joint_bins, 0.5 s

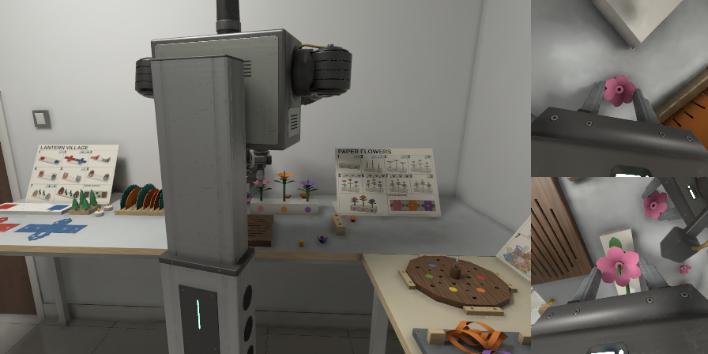R joints 88 -13 -115 77 -66 4 76, 467 65 136, -1 0 -100, 97 26 -1, 67. L joints 79 14 -126 66 -47 16 15, 543 167 25, -14 -16 -98, -74 67 0, 49. Torso joints 855. Base. Camera -741 -369 474, 92 32 -24, 32 -95 -1

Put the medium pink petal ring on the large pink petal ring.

130 128 129 130 127 129 129 177 128 128 128 128 128 128 128 110 128 128 128 128
